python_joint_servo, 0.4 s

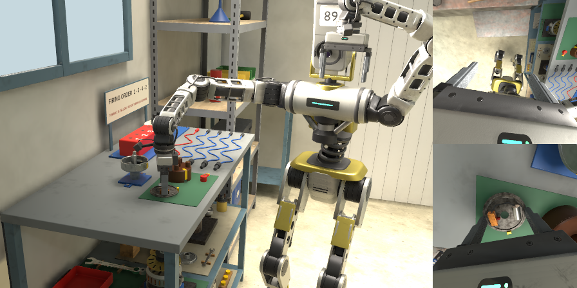R joints 99 49 -117 68 -77 74 65, 530 -383 878, 0 -1 -100, -77 -64 0, 82. L joints 157 26 -112 87 148 -106 57, 323 110 1273, 0 0 -100, 0 -100 0, 110. Torso joints 383. Base. Camera 1586 424 1455, -82 -48 -31, -51 86 3
right.servo_j([1.735, 0.860, -2.045, 1.187, -1.340, 1.290, 1.142])
right.gripper.move(0.082)
left.servo_j([2.733, 0.447, -1.951, 1.511, 2.575, -1.843, 0.999])
left.gripper.move(0.110)
torso.move(0.383)
base.move(0.000, 0.000, 0.000)

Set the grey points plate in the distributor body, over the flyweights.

right.servo_j([1.734, 0.861, -2.045, 1.186, -1.340, 1.289, 1.140])
right.gripper.move(0.057)
